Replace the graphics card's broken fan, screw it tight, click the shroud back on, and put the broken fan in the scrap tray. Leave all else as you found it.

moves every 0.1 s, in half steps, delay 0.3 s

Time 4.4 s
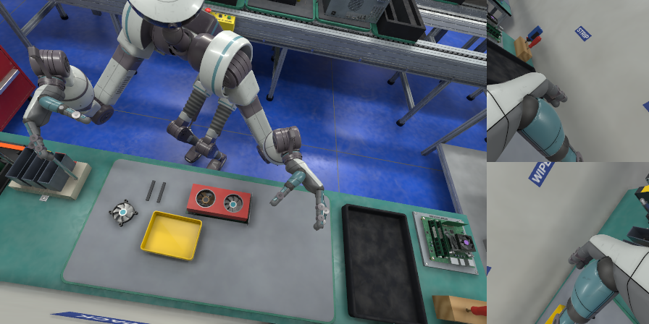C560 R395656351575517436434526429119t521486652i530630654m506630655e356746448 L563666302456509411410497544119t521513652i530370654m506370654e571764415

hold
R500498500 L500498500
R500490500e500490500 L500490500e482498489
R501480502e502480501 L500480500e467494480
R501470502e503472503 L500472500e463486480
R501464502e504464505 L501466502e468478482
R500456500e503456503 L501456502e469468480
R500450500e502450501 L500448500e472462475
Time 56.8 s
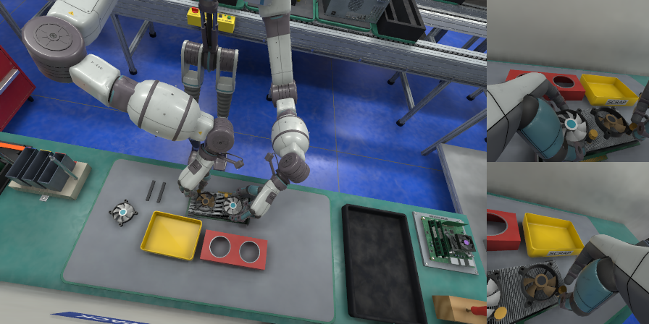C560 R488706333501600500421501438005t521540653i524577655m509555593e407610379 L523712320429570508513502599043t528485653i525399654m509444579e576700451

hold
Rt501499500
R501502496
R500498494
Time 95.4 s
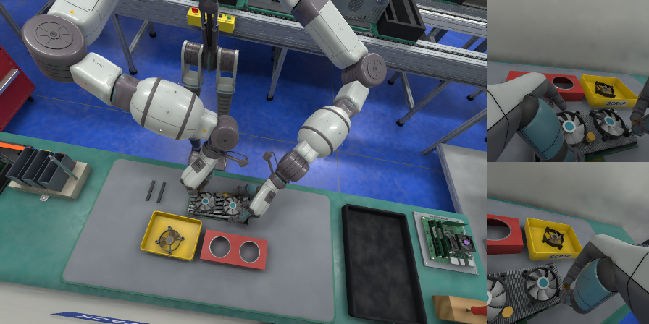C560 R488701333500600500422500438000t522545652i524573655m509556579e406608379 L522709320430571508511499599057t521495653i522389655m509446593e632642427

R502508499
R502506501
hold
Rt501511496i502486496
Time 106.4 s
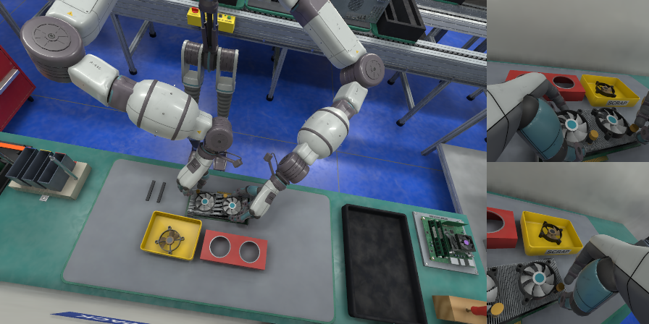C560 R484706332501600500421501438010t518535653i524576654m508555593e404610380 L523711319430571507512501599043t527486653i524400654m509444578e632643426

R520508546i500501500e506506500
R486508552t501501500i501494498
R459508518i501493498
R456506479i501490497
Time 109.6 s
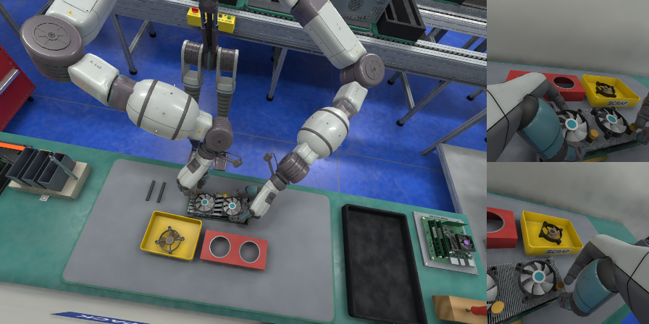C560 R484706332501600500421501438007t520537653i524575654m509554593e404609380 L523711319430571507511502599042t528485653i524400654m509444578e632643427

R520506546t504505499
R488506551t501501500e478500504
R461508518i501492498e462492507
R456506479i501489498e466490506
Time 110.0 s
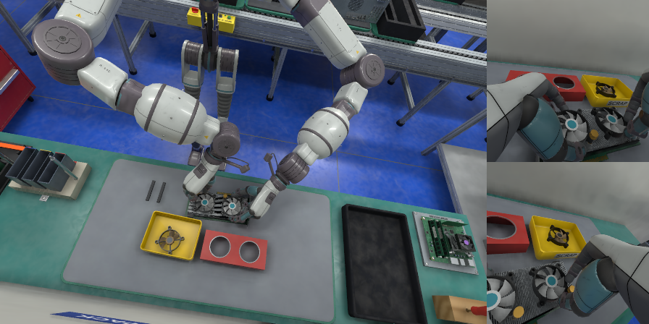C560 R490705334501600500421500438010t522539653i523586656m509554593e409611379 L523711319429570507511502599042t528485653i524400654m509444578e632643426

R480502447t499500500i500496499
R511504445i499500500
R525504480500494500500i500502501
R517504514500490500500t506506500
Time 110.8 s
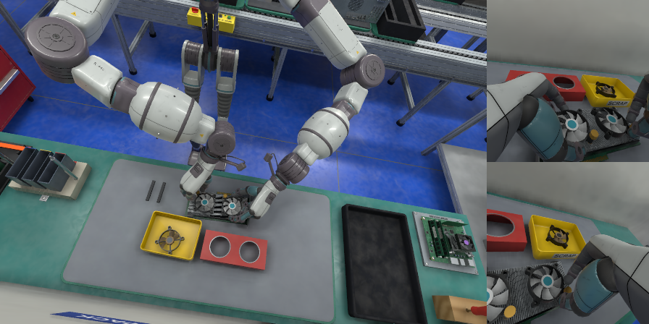C560 R487706332501600500425501434006t522539653i524578655m509554593e405610380 L523711319429571507511502599042t528485653i524400654m509444578e632643426

R505504494
R519504492500504500500e523498493
R529504492500506500500
R512504513
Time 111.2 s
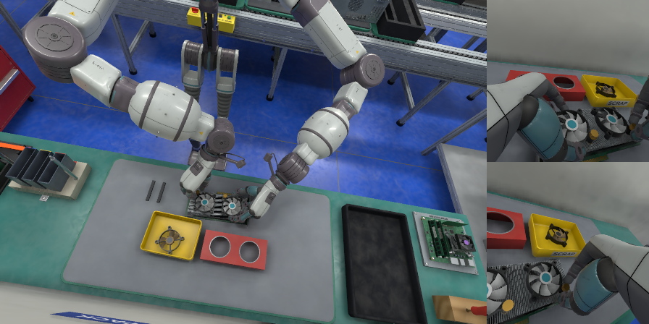C560 R487706332501600500425501434007t522539653i524578655m509554593e405610380 L523711319429571507511502599042t528485653i524400654m509444578e632643426

R485504534502502499500i500497499
R460506514i500494498
R455506480i500490498e469492507
R480502445i500496499e498490501
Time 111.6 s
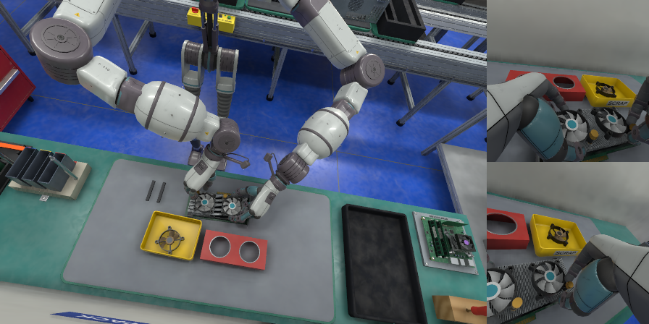C560 R489706335501600500422501437011t521538653i523585656m509554593e407610379 L523711319429570507511502599042t528485653i524400654m509444578e632643426

R517504443i500499500e529498493
R545506476i500502500e543508490
R548504513t509507499e535508492
R519504544t504505499
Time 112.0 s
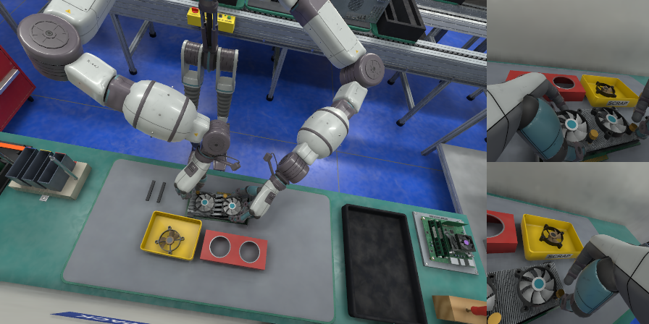C560 R486706328501600501423502437013t516532654i524576654m509554593e405609380 L523711319430571507511502599042t528485653i524400654m509444578e632643427

R486506552t501502500i501494499
R459506518t499500500i501493499
R456506479i501490498
R482502445i500497499e498490499
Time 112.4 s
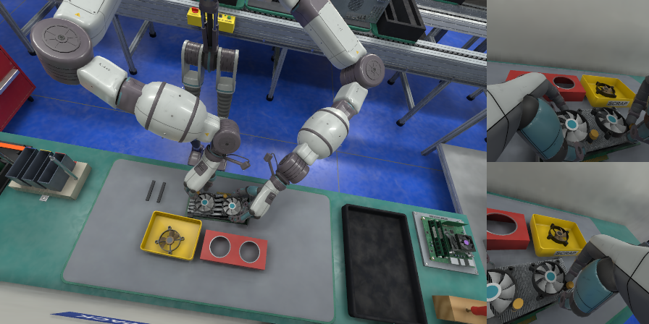C560 R489705335501600500422501437010t522539653i523585656m509554593e407610379 L523711319429570507511502599042t528485653i524400654m509444578e632643427

R517504443i500501500
R543504477
R546504514t508507500
R520506546t504505500e506504500
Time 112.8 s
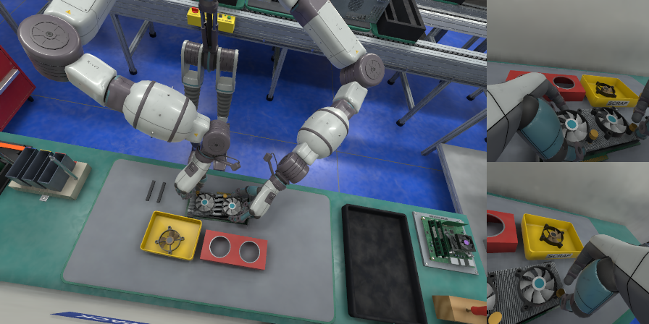C560 R485706329501600501423502437012t515532653i524576654m509554593e405609380 L523711319430571507511502599042t528485653i524400654m509444578e632643427

R487506550t501501500
R459506516i500493499
R456508479i500490499
R480504447t499500500i500496500
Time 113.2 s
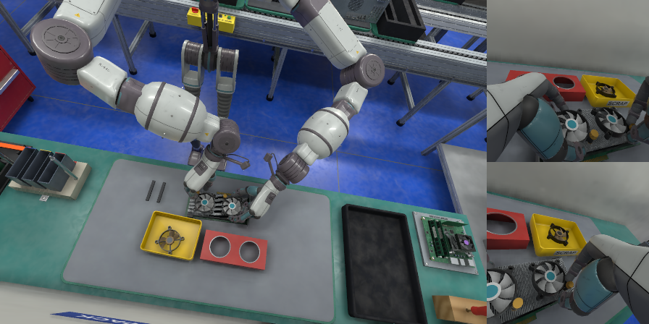C560 R489705335501600500422501437010t522539653i523585656m509554593e407609379 L523711319429571507511502599042t528485653i524400654m509444578e632643427

R517504445i500499500e531496491
R543504477i500501500
R547502511t508507500i500502500
R519506544t504505499
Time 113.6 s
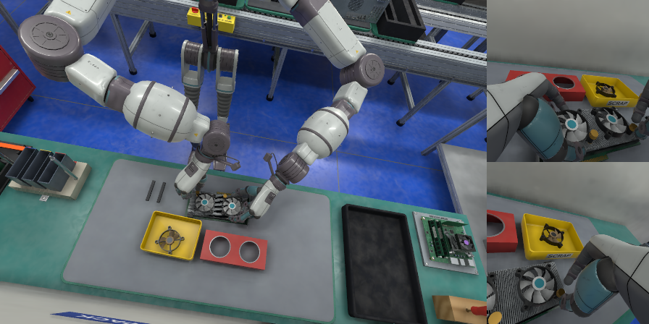C560 R486706328501600501423502437012t516532654i524576655m509554593e405609380 L523711319430571507511502599042t528485653i524400654m509444578e632643427

R487506550t501501500i501496499
R459506516i501493499e462492507
R456506479i500490498
R482502447i500496499
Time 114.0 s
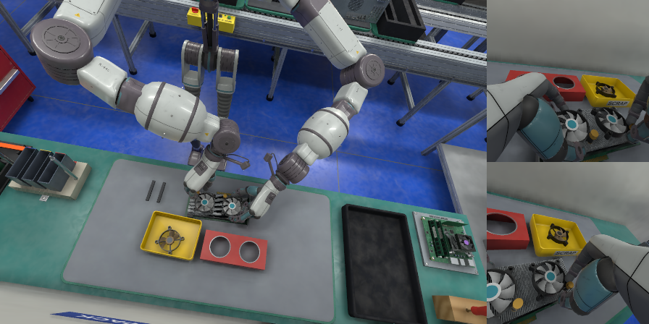C560 R488706335501600500422501437009t522539653i523585656m509554593e407610380 L523711319429570507511502599042t528485653i524400654m509444578e632643426

R517506445i500501500
R543504477
R548504513t508507499e537504491
R519506544t504506499e508500498
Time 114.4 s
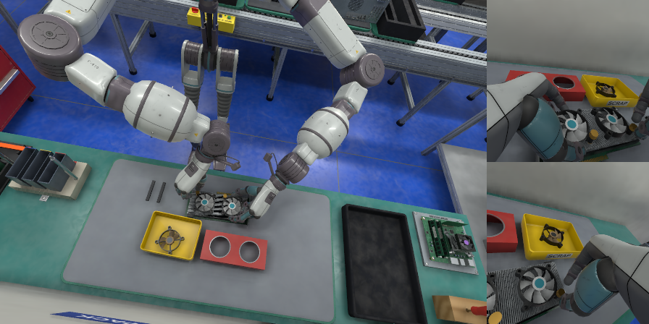C560 R485706329501600501423502437012t515533654i524576655m509554593e405609380 L523711319430571507511502599042t528485653i524400654m509444578e632643427

R487506550t501501500
R459506516t499500500i501493499
R456506479t499499500i501490498
R480504447i500496499
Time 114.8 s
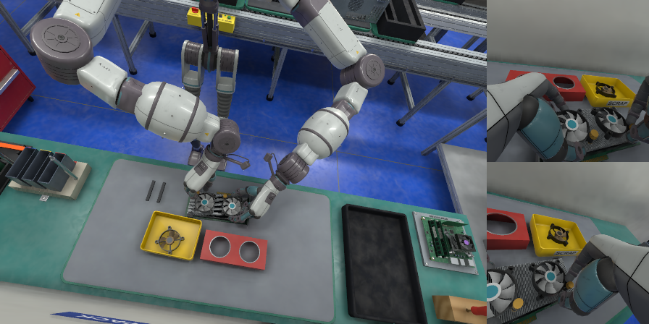C560 R489706335501600500422501437009t523540653i523585656m509554593e407609379 L523711319429570507511502599042t528485653i524400654m509444578e632643426

R517504445i499500500e531496493
R545504476
R548502513t508507499i500502500
R520508546t504505499i500501500
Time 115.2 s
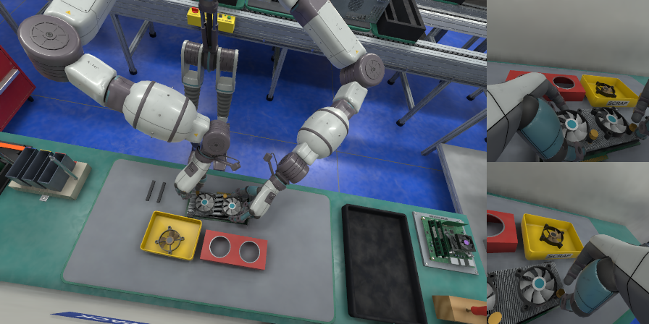C560 R485706329501600501423502437012t514533654i524576655m509554593e405609380 L523711319430571507511502599042t528485653i524400654m509444578e632643427

R487506550t501501500i501495499
R459506516i501493499e462492507
R456506479t499499500i501490498e468488505
R482502447i500496499e498490499 L497536505
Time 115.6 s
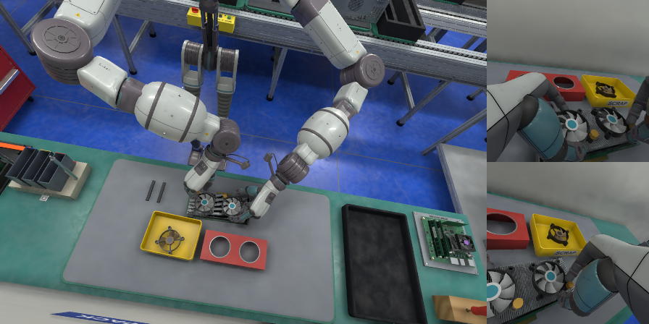C560 R489706335501600500422501437010t522539653i523585656m509554593e407610380 L523711319429570507511502599042t528485653i524400654m509444578e632643427

R517506445i499500500
R543504477
R546504514t509507500i500502500
R519506544t504505500i500501500
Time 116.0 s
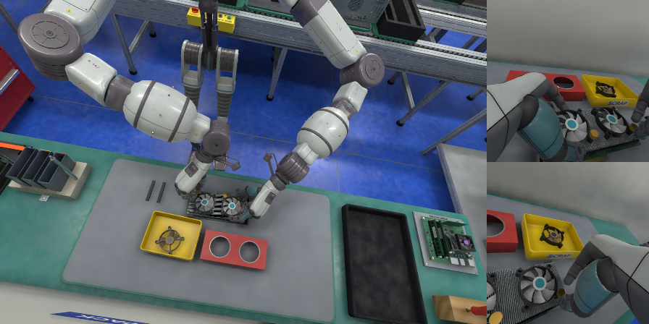C560 R485706329501600501423502437012t514533653i524576655m509554593e405609380 L523711319430571507511502599042t528485653i524400654m509444578e632643427

R487506550t501502500i501495499e476498505
R461506518t499500500i501493499e462490507
R456504479i501490498e468490505
R480504447i500496499e496496499
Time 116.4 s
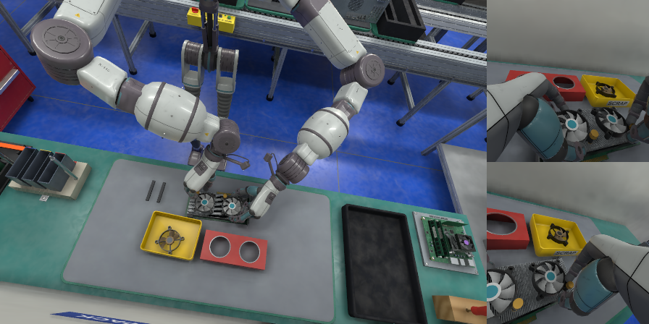C560 R488706335501600500422501437010t523539653i523585656m509554593e407610380 L523711319429570507511502599042t528485653i524400654m509444578e632643426

R513504444i499500500
R525504480500494500500i500502501
R518502513498490501500t511506500
R506504521500492500500t507507499i500501500
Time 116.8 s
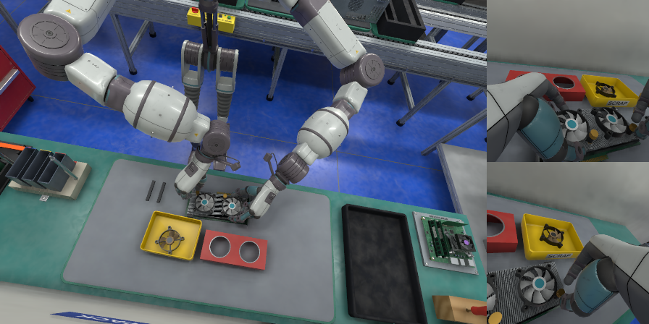C560 R484706329501600501423502437011t512534653i524576654m509554593e405609380 L523711319430571507511502599042t528485653i524400654m509444578e632643426

R501504510t502503500
Rt499500500
hold
R505504494
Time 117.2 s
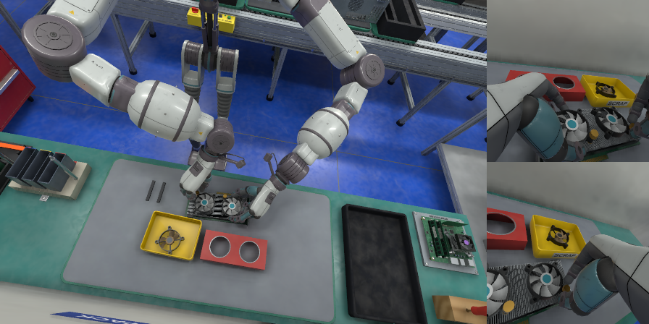C560 R487705332501600500426501433006t523540653i524577655m509554593e405609380 L523711319429571507511502599042t528485653i524400654m509444578e632644427

R517504495501506502500
R528506496501510502500e538506493
R513506517e516504497
R487504533500502500500e478498504
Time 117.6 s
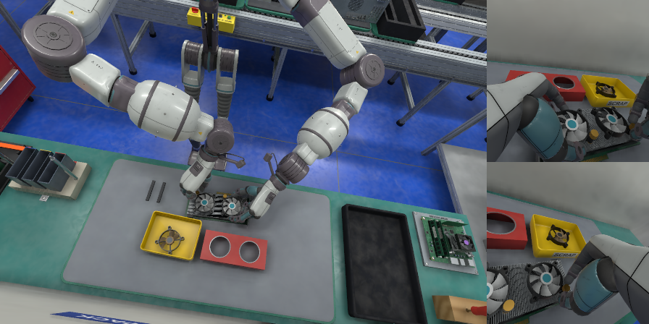C560 R488705332501600501425501434007t522539653i524578655m509554593e406609379 L523711319429571507511502599042t528485653i524400654m509444578e632643427

R461508516i501493499e460498507
R455504480i501490498e466494506
R480502445i500496499e496494501
R517504443i499500500e527500494
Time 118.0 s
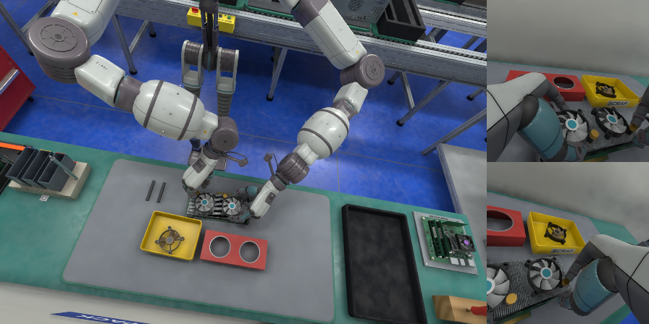C560 R485706335500600500423500436007t522539653i524578655m509554593e405609380 L523711319429571507511502599042t528485653i524400654m509444578e632643426

R545504476e543506491
R548504513t510506500e535508492
R521504544t505505499i500501500e504506499
R487506550t501501500e474504505
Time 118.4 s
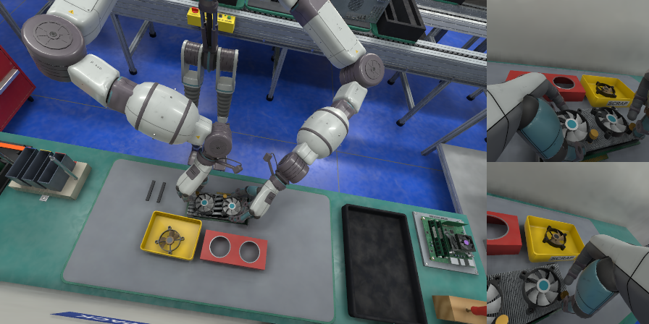C560 R487706328500600501423501436010t518535654i524577655m509554593e408609379 L523711319429571506511502599042t528485653i524400654m509444578e632644427

R459506518t499500500i501494499e459496510
R456506479i501490498e465494508
R480504447i500496499e496496501
R515506445i499500500e527502494
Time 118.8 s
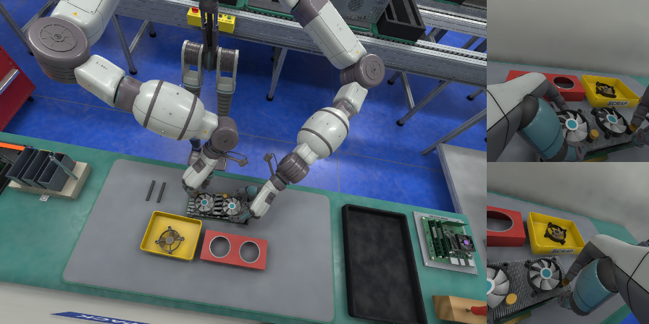C560 R485706335500600500423500436007t522539653i524578655m509554593e405609380 L523711319429571507511502599042t528485653i524400654m509444578e632643427

R543504477i500502500e541506490
R550502513t510506499e535508492
R521506544e506506498
R487506550t501501500i501496500
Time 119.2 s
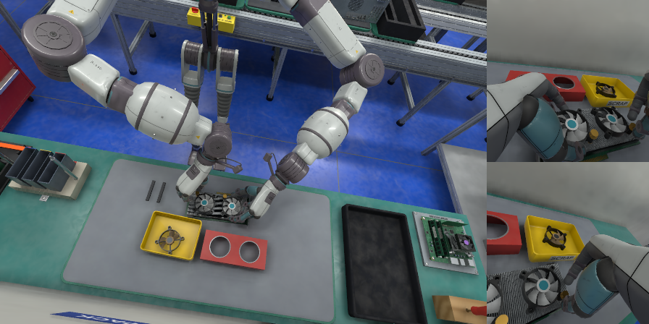C560 R487706328501600501423501436011t518534654i523577655m509554593e408609379 L522711319429571506511502599042t528485653i524400654m509444578e632644427

R459506516i501493499
R456504479i501490498
R480502447t499500500i500496499
R517504445i499500500e529498493
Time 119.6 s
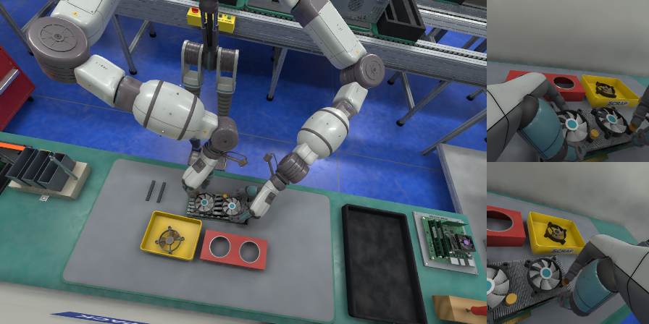C560 R486706336500600500423500436008t522539653i524580655m509554593e405609380 L522711319429570507511502599042t528485653i524400654m509444578e632644427

R546504478e545502489
R550502513t509506500e537504491
R519508544i500501500e504506501
R487506550t501501500e474502505
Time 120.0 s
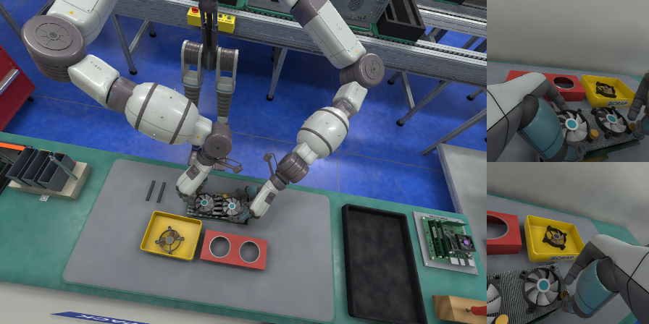C560 R487705328501600501423501436010t518535654i524577655m509554593e408609379 L522711319429571506511502599042t528485653i524400654m509444578e632644427

R459506518i501493499e461496509
R456506479i501490499e465496508
R482500445i500496500e496494501
R513506446i499500500e523500493
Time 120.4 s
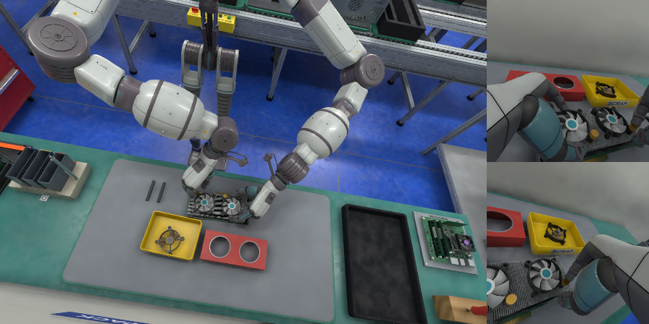C560 R486706336500600500423500436008t522539653i523580655m509554593e405609380 L522711319429570507511502599042t528485653i524400654m509444578e632644427

R525506480500494500500i500502500
R517502514498490501500t509506499
R506502521t506508499i500501500
R499504511t502503499
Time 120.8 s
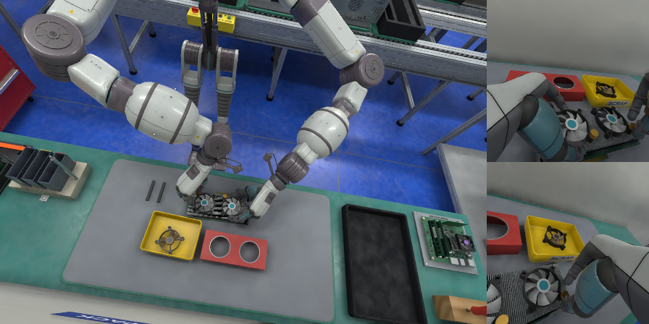C560 R486706329500600501424501435012t518533654i524576655m509554593e406608379 L523711319429570506511502599042t528485653i524400654m509444578e632644427

R500504500502500499500t499500500
hold
R501504496t498500500i500498500
Rt499504500i500495500
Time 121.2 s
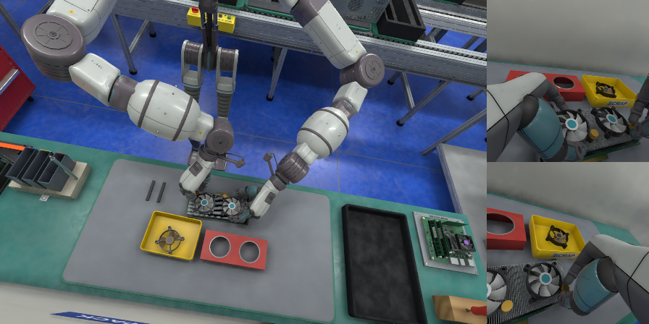C560 R486706332500600500426500433005t523540653i524577655m509554593e405608380 L522711319429571506511502599042t528485653i524400654m509444578e632644427

R498506494502498499500t500504500i501495500
Rt500504500i501494500
R501506496t500504500i500500499
Rt501505499i501493498m500500499
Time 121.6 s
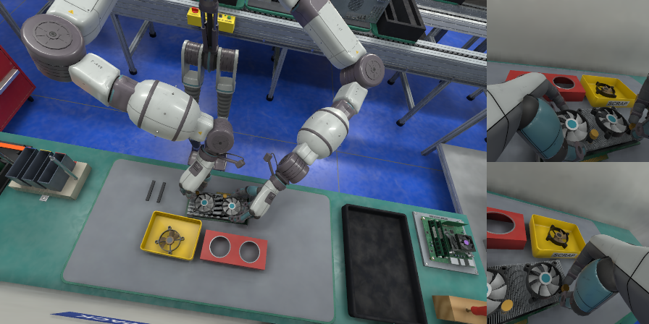C560 R486706332501600501426501432002t521542653i524574655m509554593e405608380 L522711319429570506511502599042t528485653i524400654m509444578e632644427

Rt501512496i502486495m500500496
Rt502517494i503480493
R501506496500504500500m500500496
R501506498500520500500t502517494i503481493m500500496
R501504498500538500500m500500496e528518496
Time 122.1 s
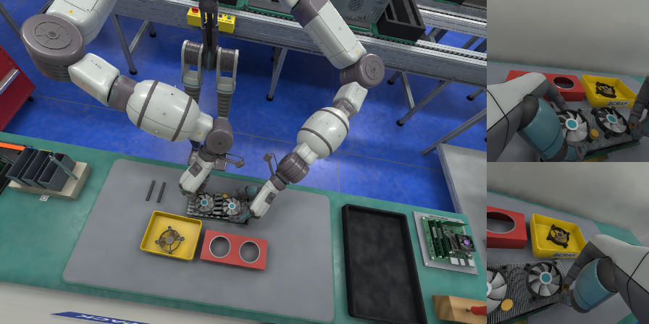C560 R486706332501600501427501432000t521544653i524572655m509554590e405608380 L522711319429570507511502599042t528485653i524400654m509444578e632644427

R503504497502546499500m500500496
R503504495502548501500t503517494m500500496
R501504498502548501500
R501504498501546502500t506517495m500500496e533524499
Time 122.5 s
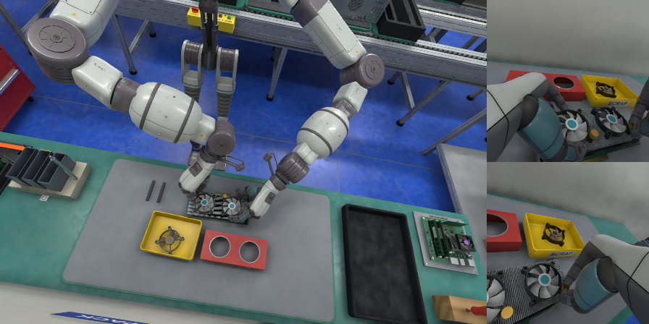C560 R486706332501600500416501446000t520544653i524572655m509554586e409612379 L522711319429571507511502599042t528485653i524400654m509444578e632644427

R501504498501530502500
hold
Rt507518494i503483494m500501498
hold
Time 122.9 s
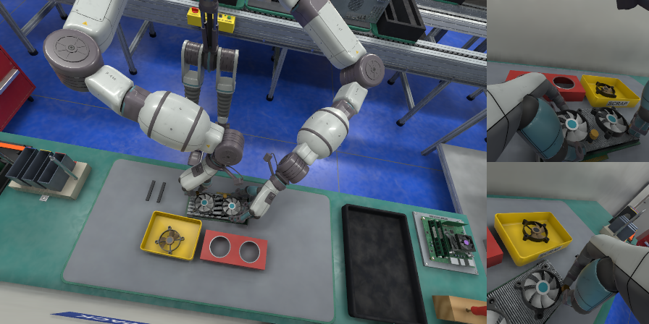C560 R486706332501600500403501476000t518544652i524571654m509554581e415616379 L522711319429571507511502599042t528485653i524400654m509444578e632644427

Rt505514496i502487496 L498534507t496487499i499513499
Rt501504499i500496499m500500501 L498518507t499496500i500504500
Rt500499500i499500500m500499501 L497504505t500501500i500499500e503490495
Ri500501500 L499500502
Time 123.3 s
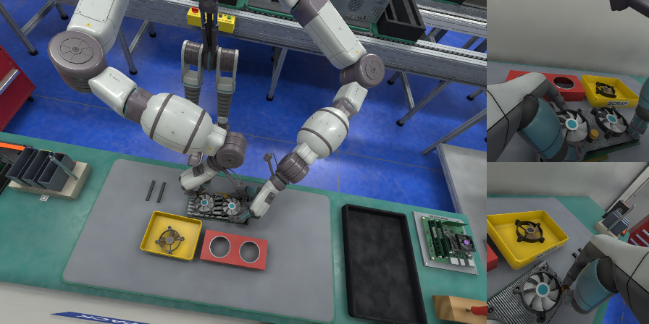C560 R486706332500600501402501478000t519544652i525571655m509555579e415617379 L522711319429571507511502599042t528485653i524400654m509444578e632644427

R499498498t501499500 L499496502t501502500
R500482500t501499500i500501499 L499482502t501502500i500501500
R502462499499500498500t501497500i500502499 L501462502t500504500i500498500
R508446491496492495500t501494500i499507499m500500503 L513442500502500501500t498507500i500494500m500501504
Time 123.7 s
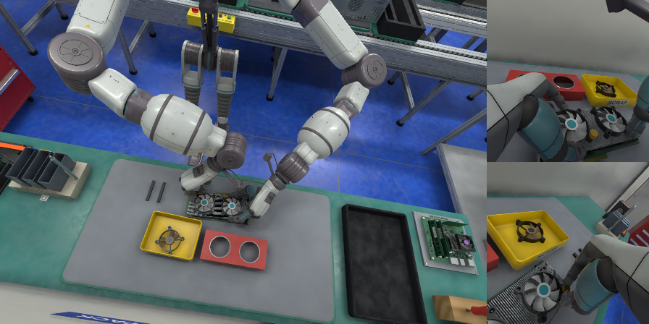C560 R486705331500600501402500478002t518541653i524573655m509555580e415616379 L522710320430571508511500599045t528486653i524397654m509444578e633642426

R513446480493484492500t502495500i499507500m500497505e484460496 L529436500t496508500i499492500m500500507
R517460466490476488500i499505501m500500508 L562442497502500506500t495505500i498494500m500499509
R521480458490472486500t502499501m500500505 L590456493502500508500t496503500m500500508
R524494455487468485500m500500504 L604470490503498510500t497501500m500501506
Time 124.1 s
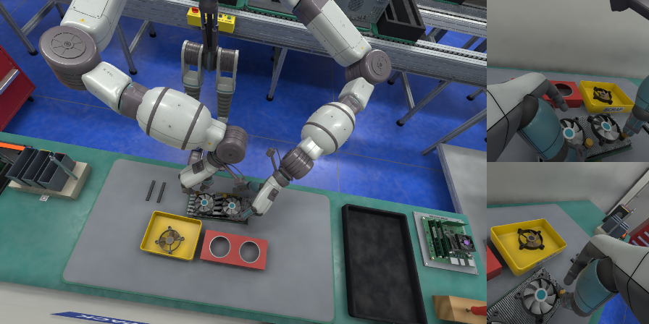C560 R488695329504600498404503473009t519537653i524578654m509554582e412610378 L525699319430571508511499599053t527492653i524392654m509445582e636636427

R528494454485468484500m500500503 L597470488503498510500t498500500m500501505
R526496453485468484500t501500500 L574478491502500508500
R524498453485466484500m500500503e473494506 L551486496502500506500i499500500
R524502453485466484500m500500503e473496506 L525496499
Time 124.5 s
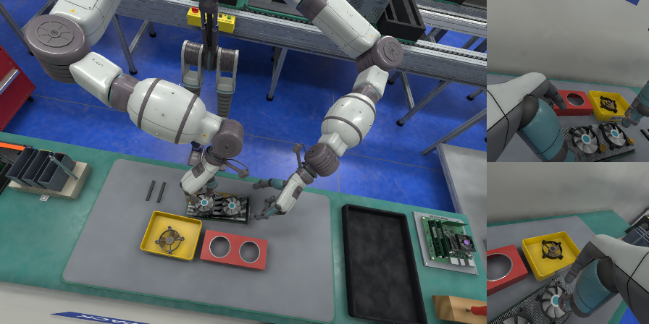C560 R494691320514599491412508452010t521536654i523580655m509553589e408606379 L544690318426567508510499599057t522495653i522389654m509446591e643628435

R524504453484468482500m500501502e471504508
R524510453486468481500m499501502e472514510
R524512453485468484500e474518510
R523514451485468484500e478520511 L500504500
